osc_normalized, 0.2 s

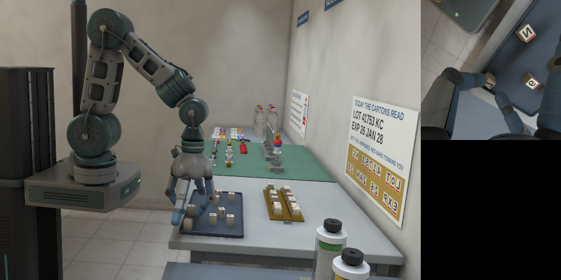R 396 -143 58, 0 -3 -100, 100 -9 0, 26, tips 0 -22 157, 124 0 139, 0 23 157, -124 0 138. Base. Camera 570 -1082 437, -13 97 -19, 99 14 5

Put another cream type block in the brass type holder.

[-0.009, -0.013, -0.003, 0.000, 0.000, 0.000, 0.67, 0.000, 0.000, 0.000, 0.000, 0.000, 0.000, 0.000, 0.000, 0.000, 0.000, 0.000, 0.000, 0.000, 0.000, 0.000]
